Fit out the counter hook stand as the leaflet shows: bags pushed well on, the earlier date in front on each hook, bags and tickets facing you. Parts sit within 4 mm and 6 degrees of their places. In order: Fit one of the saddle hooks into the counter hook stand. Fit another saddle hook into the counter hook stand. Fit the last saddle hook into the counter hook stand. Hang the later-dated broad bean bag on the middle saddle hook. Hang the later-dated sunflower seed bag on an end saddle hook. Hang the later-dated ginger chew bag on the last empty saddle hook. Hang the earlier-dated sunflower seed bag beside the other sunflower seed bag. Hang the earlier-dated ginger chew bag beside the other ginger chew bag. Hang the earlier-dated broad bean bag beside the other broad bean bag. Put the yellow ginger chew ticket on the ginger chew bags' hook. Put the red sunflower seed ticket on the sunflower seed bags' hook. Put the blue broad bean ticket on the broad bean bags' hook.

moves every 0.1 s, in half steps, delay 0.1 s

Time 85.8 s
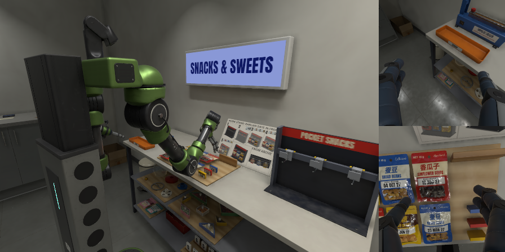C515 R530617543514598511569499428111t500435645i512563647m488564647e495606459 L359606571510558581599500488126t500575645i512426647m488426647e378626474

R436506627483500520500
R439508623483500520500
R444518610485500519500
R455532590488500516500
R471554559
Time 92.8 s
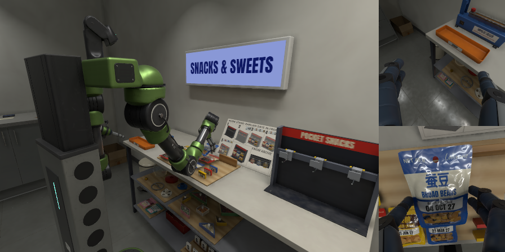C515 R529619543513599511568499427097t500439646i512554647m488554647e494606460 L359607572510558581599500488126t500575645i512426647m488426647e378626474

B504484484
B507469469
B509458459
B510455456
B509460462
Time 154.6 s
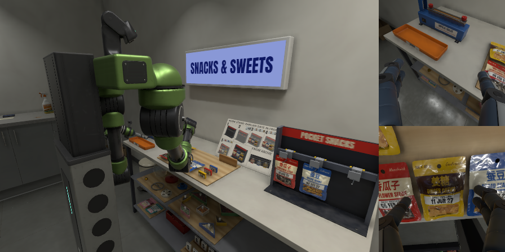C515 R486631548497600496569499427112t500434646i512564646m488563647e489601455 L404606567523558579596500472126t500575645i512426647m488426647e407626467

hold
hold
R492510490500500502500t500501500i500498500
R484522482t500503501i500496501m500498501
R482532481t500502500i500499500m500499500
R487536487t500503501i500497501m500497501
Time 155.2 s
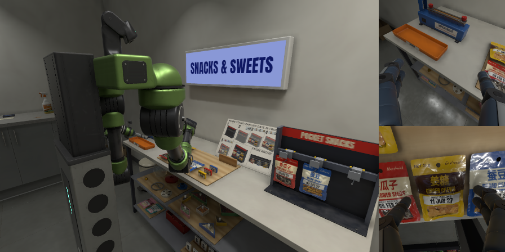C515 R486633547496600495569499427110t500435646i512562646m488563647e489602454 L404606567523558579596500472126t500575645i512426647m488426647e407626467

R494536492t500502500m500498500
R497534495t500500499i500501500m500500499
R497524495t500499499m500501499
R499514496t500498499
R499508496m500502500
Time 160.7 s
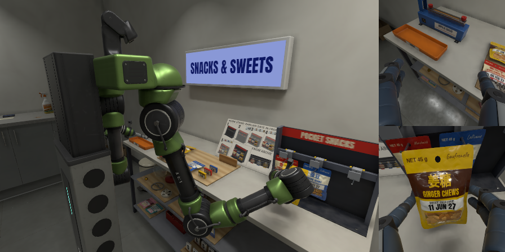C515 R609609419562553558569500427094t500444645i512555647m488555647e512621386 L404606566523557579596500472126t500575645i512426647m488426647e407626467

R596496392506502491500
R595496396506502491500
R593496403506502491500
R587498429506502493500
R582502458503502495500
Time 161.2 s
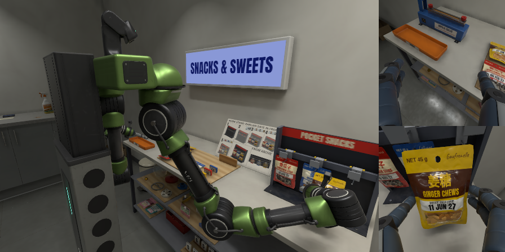C515 R629609398565546561569500427094t500444645i512555647m488555647e528612376 L404606566523557579596500472126t500575645i512426647m488426647e407626467

R576508492
R568512515500500498500
R547508520
R523504514
R507500506
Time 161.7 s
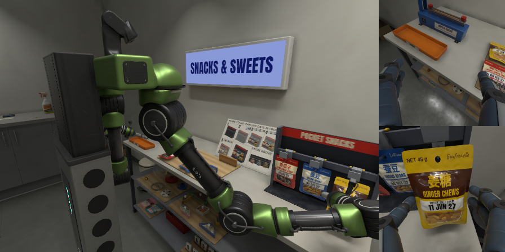C515 R645611395565543562569500427094t500444645i512555647m488555647e540603373 L404606566523557579596500472126t500575645i512426647m488426647e407626467

hold
hold
hold
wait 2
R495496503
hold
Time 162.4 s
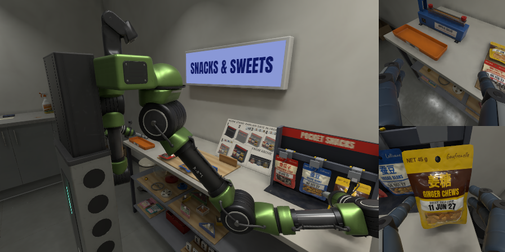C515 R646611395566543562569500427094t500444645i512555647m488555647e540603373 L404606566523557579596500472126t500575645i512426647m488426647e407626467

hold
R496496501
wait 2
R500498502498500501500
R501498504495500503500
R504500507495500503500
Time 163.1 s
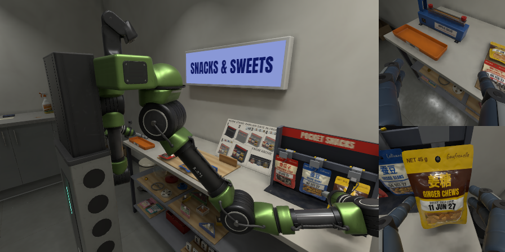C515 R646611396566544561569500427094t500444645i512555647m488555647e540603373 L404606566523557579596500472126t500575645i512426647m488426647e407626467

R506502508
R506504508498500501500
R506504508
R502502507
hold
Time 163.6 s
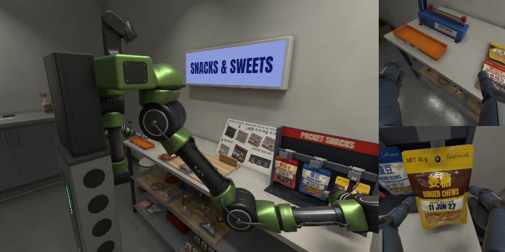C515 R648612397565546561569499427094t500444645i512555647m488555647e542602374 L404606566523557579596500472126t500575645i512426647m488426647e407626467

hold
hold
R503502505506500493500
R510508511511500488500
R515512516516500483500
R516512518517500481500
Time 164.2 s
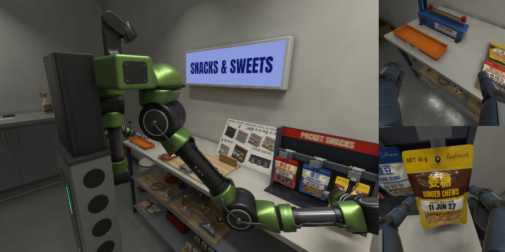C515 R649613398566543562569499427094t500444645i512555647m488555647e542602374 L404606566523557579596500472126t500575645i512426647m488426647e407626467

R518510519519500480500
R520508521520500478500
R523506524520502478500
R526504527517502480500
R528502529517502480500
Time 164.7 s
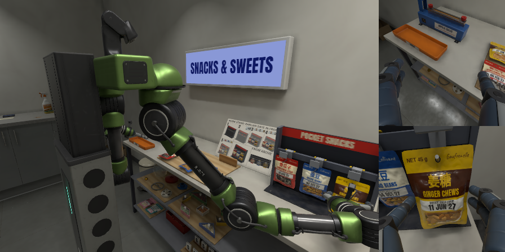C515 R653615403571525566569499427094t500444645i512555647m488555647e542602375 L404606566523557579596500472126t500575645i512426647m488426647e407626467

R530500530517500481500
R531500532517500481500
R530502530516500483500
R521502522511500488500
R511504513506500493500
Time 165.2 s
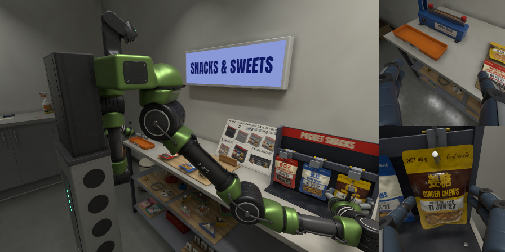C515 R660616409573507568568499427094t500444645i512555647m488555647e548596377 L404606566523557579596500472126t500575645i512426647m488426647e407626467

R502502507503500497500
hold
hold
hold
hold
R496496499498500501500
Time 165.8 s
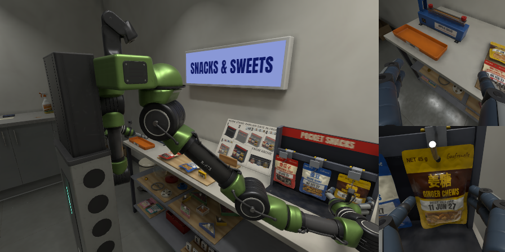C515 R662616411573503568568499427094t500444645i512555647m488555647e551594377 L404606566523557579596500472126t500575645i512426647m488426647e407626467

R496492499
R496496499
R498498501
R498500501
hold
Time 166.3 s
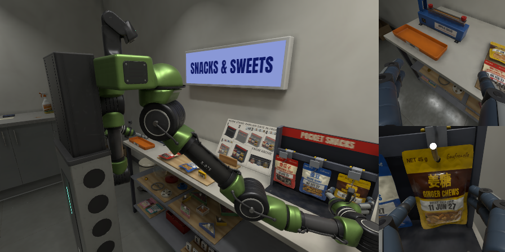C515 R661616411573504568568499427094t500444645i512555647m488555647e550594377 L404606566523557579596500472126t500575645i512426647m488426647e407626467

hold
Rm500498500
R498498500t500501500i500499500m500499500
Rt500499500i500501500m500501500
Rt500498500i500502500m500502500
Rt500496500i500504500m500504500
Rt500495500i500505500m500505500
Rt500493500i500506500m500506500
Rt500495500
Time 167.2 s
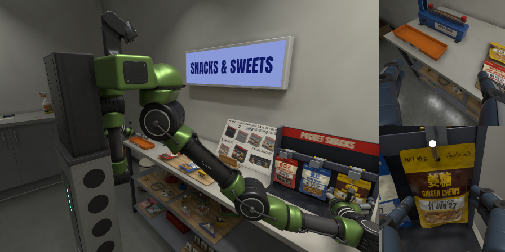C515 R662616411573504568568499427102t500440645i512559647m488559647e551594377 L404606566523557579596500472126t500575645i512426647m488426647e407626467

hold
hold
hold
hold
R474496481i500501500m500501500
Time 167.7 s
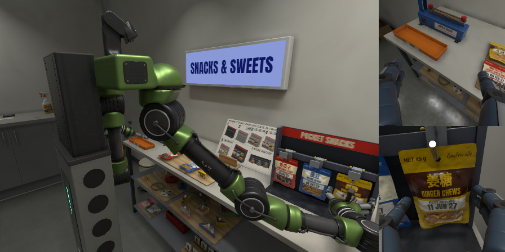C515 R662616411573504568568499427110t500435645i512563647m488563647e551594377 L404606566523557579596500472126t500575645i512426647m488426647e407626467

R450494461497502503500
R423488444489502512500
R407478440480500522500
R396472446474500529500
R391472459472500530500
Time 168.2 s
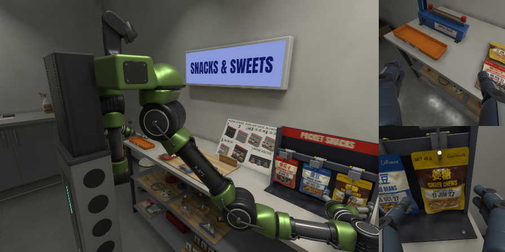C515 R652615403573512567568499427111t500435645i512564647m488564647e540604376 L404606566523557579596500472126t500575645i512426647m488426647e407626467

R390476488474500529500
R391480517477498525500
R393486552483498520500
R392490579486498517500
R394492596488498514500
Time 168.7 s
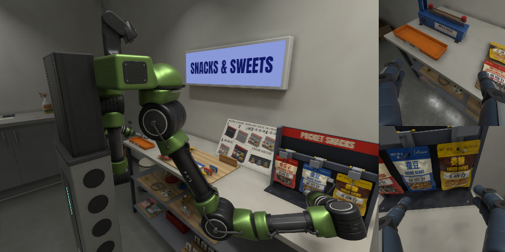C515 R630611402568537563568500426111t500435645i512564647m488564647e524614378 L404606566523557579596500472126t500575645i512426647m488426647e407626467

R393494600489500512500
R393494602489500512500
R395494602489498512500
R395494602489498512500
R395494600491498512500
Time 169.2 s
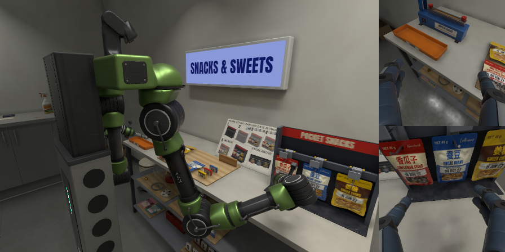C515 R609611422565549559568499426111t500435645i512564647m488564647e508622387 L404606566523557579596500472126t500575645i512426647m488426647e407626467

R395496600491498512500
R395496600489498512500
R395496602488498514500
R395496602488500514500
R397498601488500516500
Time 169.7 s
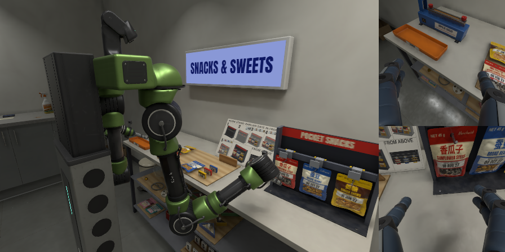C515 R587611443560559555568499427111t500435645i512564647m488564647e494625393 L404606566523557579596500472126t500575645i512426647m488426647e407626467

R397500601486498515500
R397500601486498515500
R397502603486498515500
R397502603486498515500
R397504603486496517500
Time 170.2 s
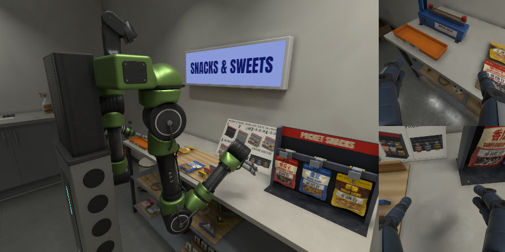C515 R566611464553570548568499427111t500435645i512564647m488564647e488625395 L404606566523558579596500472126t500575645i512426647m488426647e407626467

R399504603486496517500
R399504603483498519500
R399504603483498519500
R399504603483498519500
R399504603484496517500
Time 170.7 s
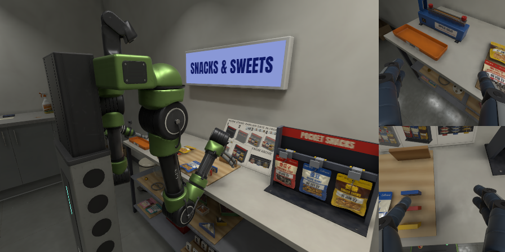C515 R546613486543581539569498428111t500435645i512564647m488564647e491625403 L404606566523558579596500472126t500575645i512426647m488426647e407626467

R399506603484496517500
R399506603483498519500
R399506603485498519500
R399504603485498519500
R399504603486498517500
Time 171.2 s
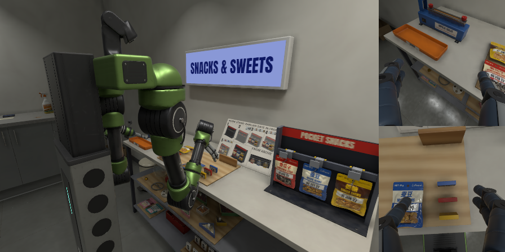C515 R525614507532590529570498429111t500435645i512564647m488564647e493621419 L404606567523558579596500472126t500575645i512426647m488426647e407626467

R399504603484498517500
R399506603483498519500
R399506603483498519500
R399506603485498519500
R401506603486498517500
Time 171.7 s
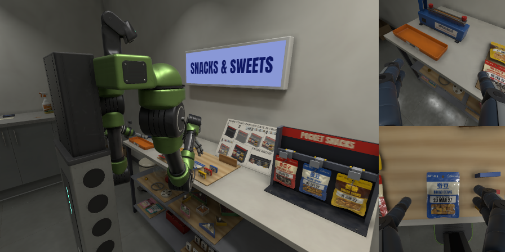C515 R504616529520596517571498430111t500435645i512564647m488564647e491613438 L404606567523558579596500472126t500575645i512426647m488426647e407626467

R401506602486498517500
R401506602485498519500
R401506602485498519500
R401506603485498519500
R403508602486498517500
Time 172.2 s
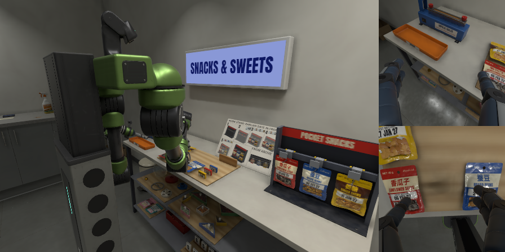C515 R483618550508600505572498431111t500435645i512564647m488564647e486599457 L403606567523558579596500472126t500575645i512426647m488426647e407626467

R412516590486498515500
R428530575488498514500
R453554548
R475570525499500506500
R492558506
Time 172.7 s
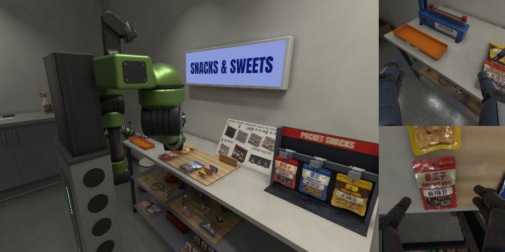C515 R466623568498600494573498432111t500435645i512564647m488564647e481579473 L403606567523558579596500472126t500575645i512426647m488426647e407626467

R500534500
hold
hold
hold
hold
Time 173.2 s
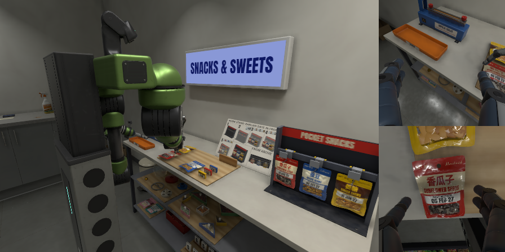C515 R465631569497600495573499432111t500435645i512564647m488564647e480578473 L404606567523558579596500472126t500575645i512426647m488426647e407626467

hold
hold
R501498494
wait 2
R501498496
hold
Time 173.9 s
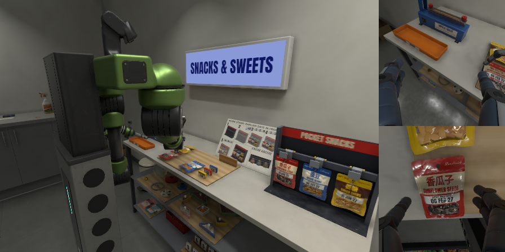C515 R465631569497600495573499432111t500435645i512564647m488564647e480579473 L404606567523558579596500472126t500575645i512426647m488426647e407626467

hold
R492512490500498500500t500503501i500499500
R486524482500496500500t500504501i500498500m500499500
R486534480t500502500i500499500m500500499
R491536486t500502500i500499500m500498500
R496536491t500499500m500499500
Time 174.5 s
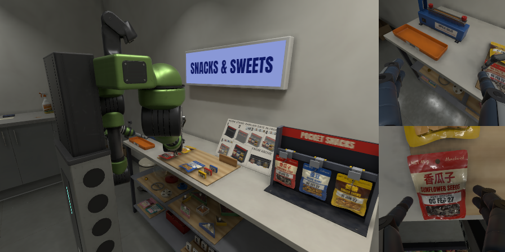C515 R463635567497600495574499433107t500438646i512562647m488563647e480581472 L403606567523558579596500472126t500575645i512426647m488426647e407626467

R498536493
R499524496
hold
hold
hold
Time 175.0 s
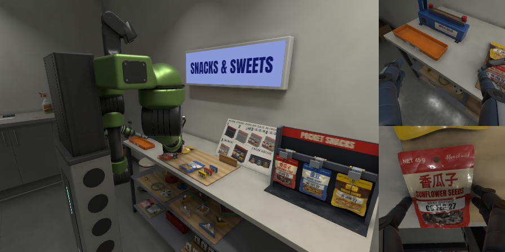C515 R463640566497600495574499433108t500437646i512562647m488562647e480583471 L404606567523558579596500472126t500575645i512426647m488426647e407626467

hold
Rt500504500i500496500m500496500
hold
Rt500504500i500496500m500496500
Rt500499500i500495500m500495500
Rt500501500i500499500m500499500
Rt500505501i500498501m500498501
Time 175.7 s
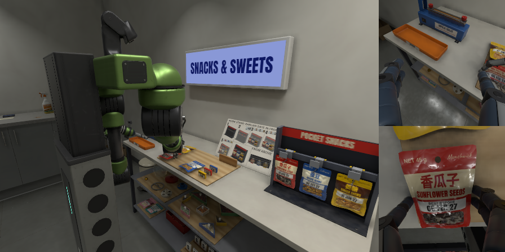C515 R463640566497600495574499433102t500439646i512559647m488558647e480583471 L404606567523558579596500472126t500575645i512426647m488426647e407626467

Rt500506501
Ri500497500m500497500
Rm500496500
hold
Rt500504500
hold
R499494498
R499466498i500497500
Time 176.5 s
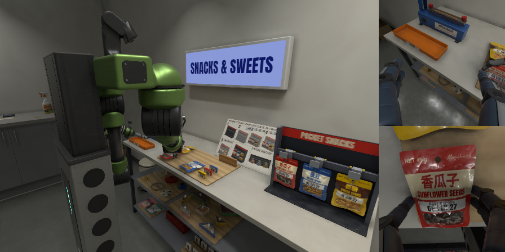C515 R463640566497600495574499433098t500442646i512558646m488557647e480583471 L404606567523558579596500472126t500575645i512426647m488426647e407626467

R501434496t500502500
R506412491502498500500t500501500m500498500
R512408484502500499500i500498501
R529422466505500495500
R548440448508500492500t500503500m500497500
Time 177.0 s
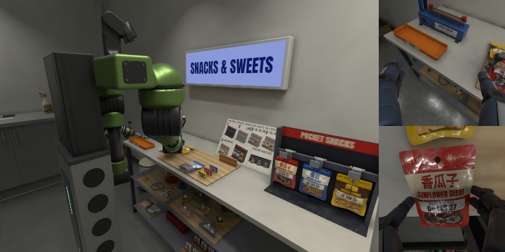C515 R463629566497600496574499433098t500442646i512557646m488557647e480583470 L403606567523558579596500472126t500575645i512426647m488426647e407626467

R569460426511502488500
R583474411513502487500
R594484401514502485500
R597488398516502483500
R599490397516502483500
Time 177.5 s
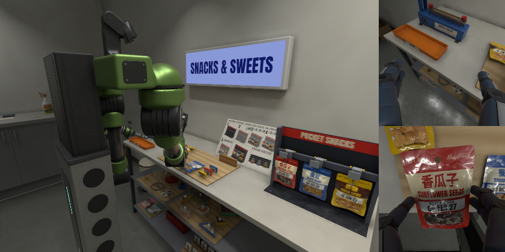C515 R477620552504600504574500432096t500443645i512557647m488556647e484598458 L404606567523558579596500472126t500575645i512426647m488426647e407626467

R597490396514502483500
R599490397514502483500
R599490398514502483500t500503501i500497500
R599490398514502483500
R599490398517502481500
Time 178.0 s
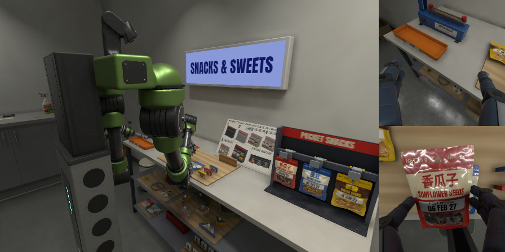C515 R498618532516597516573500431096t500443645i512556647m488556646e490612440 L404606567523558579596500472126t500575645i512426647m488426647e407626467

R597490398517502481500
R597490398517502481500
R597490398514502483500
R599492398514502483500
R599492398516502483500
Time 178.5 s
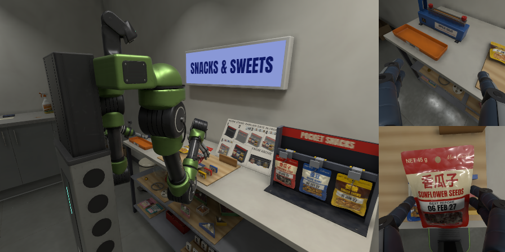C515 R518616512528592528572499430095t500443646i512556647m488556646e493620422 L404606567523558579596500472126t500575645i512426647m488426647e407626467

R597490398516502483500
R597490398516504483500
R597490398516504483500
R597490398516504483500
R596490400517502481500
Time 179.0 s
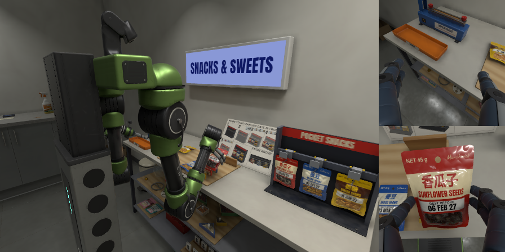C515 R539614492538584538571500429095t500444646i512556647m488556646e492624406 L404606566523557579596500472126t500575645i512426647m488426647e407626467

R596490400515502481500
R596490400517502481500
R596492400516504483500
R596492400516504483500
R596492400517504481500
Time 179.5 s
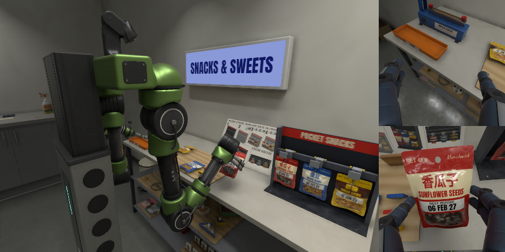C515 R559612472548574547570500428095t500444646i512556647m488556646e489625396 L404606566523557579596500472126t500575645i512426647m488426647e407626467

R597490398517502480500
R597490398520502478500
R595490398520502478500
R594490401520502476500
R592492411520502476500
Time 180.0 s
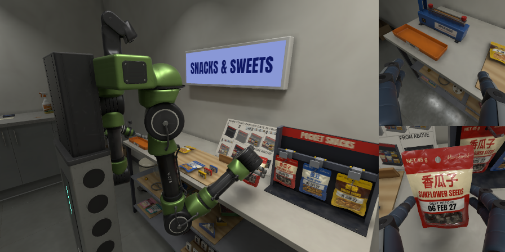C515 R579610451557560556569501428095t500444646i512555647m488556646e490625393 L404606566523557579596500472126t500575645i512426647m488426647e407626467

R586498434517502480500
R581502462512502484500
R576508494
R567510514503500495500
R545508519
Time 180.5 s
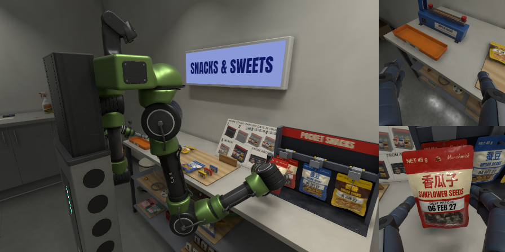C515 R598610440565546561569500428094t500444646i512555647m488556646e498624392 L404606566523557579596500472126t500575645i512426647m488426647e407626467

R524504512
hold
hold
hold
hold
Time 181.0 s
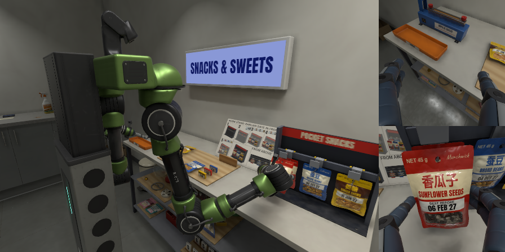C515 R604611442565545562569500428094t500444646i512555647m488556646e502623392 L404606566523557579596500472126t500575645i512426647m488426647e407626467

hold
hold
R496498501
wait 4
R498500500500502498500
R500500500501504496500
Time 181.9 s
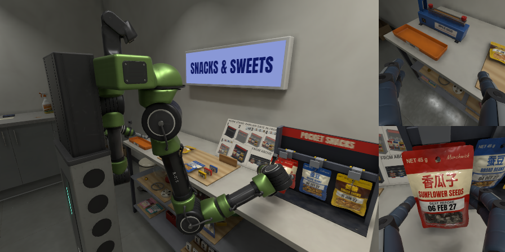C515 R603611443565545562569500428094t500444646i512555647m488556646e502624392 L404606566523557579596500472126t500575645i512426647m488426647e407626467

R501502502
R505502505
R507504506
R509506506
hold
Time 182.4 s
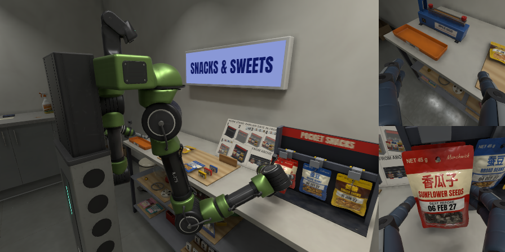C515 R604612443567543561568499427094t500444646i512555647m488556646e501624392 L404606566523557579596500472126t500575645i512426647m488426647e407626467

hold
hold
R498498500
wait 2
R505502505505500495500
R510508509511500488500
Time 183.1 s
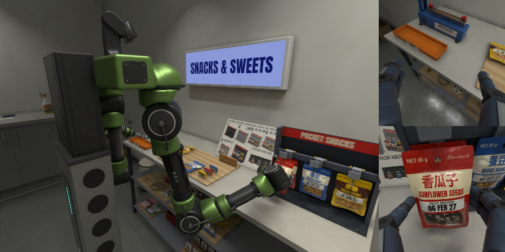C515 R605612444567543561568499426094t500444646i512555647m488556646e501624393 L404606566523557579596500472126t500575645i512426647m488426647e407626467

R513512513516500485500
R515512514517500481500
R517510516517500481500
R519510517519500480500
R520508519520500478500
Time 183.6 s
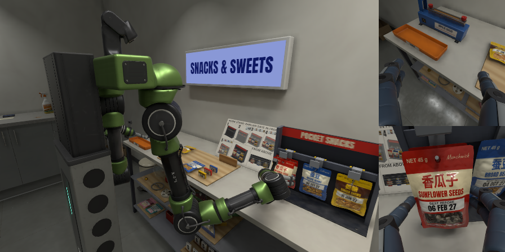C515 R609614447571529565568499427094t500444646i512555647m488556646e499624393 L404606566523557579596500472126t500575645i512426647m488426647e407626467

R521508522523500475500
R523506522526500471500
R523506522528500470500
R517506514522500479500
R511508507513500487500
